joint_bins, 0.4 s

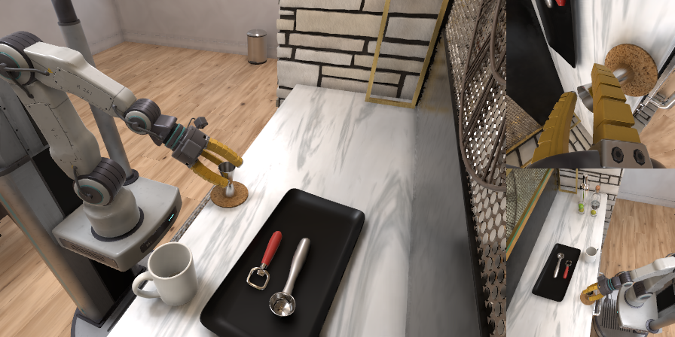R joints -17 -16 143 1 87, 409 106 992, 75 23 -62, -58 -23 -78, 47. Torso joints 342. Camera 712 -431 1489, -32 71 -62, 92 39 -3

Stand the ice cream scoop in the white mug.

128 128 128 128 128 172 128
